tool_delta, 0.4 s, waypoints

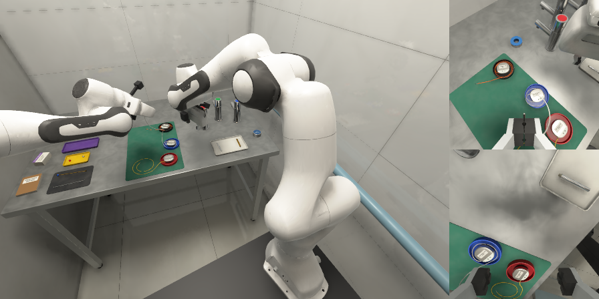R -156 571 815, 0 100 0, 70 0 -71, 69. L -361 475 781, 33 68 65, 89 0 -46, 1. Camera 719, 0 67 74, 100 0 0

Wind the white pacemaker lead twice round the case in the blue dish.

R500500500 L499501503499500500499
